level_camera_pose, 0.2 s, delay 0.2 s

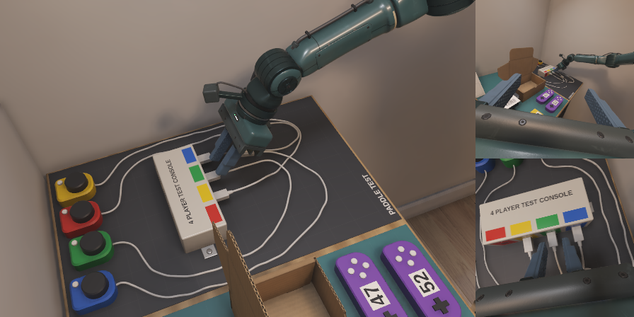R -57 654 552, -50 85 -18, -35 -1 94, 27. L 461 358 76, -79 12 61, 61 -1 79, 110. Base. Camera 711, -3 76 65, 100 4 0
R486664388450585482465499594027 L615589269421512561561499579110 B500500500

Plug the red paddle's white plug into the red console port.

R494662401445583491483499598027
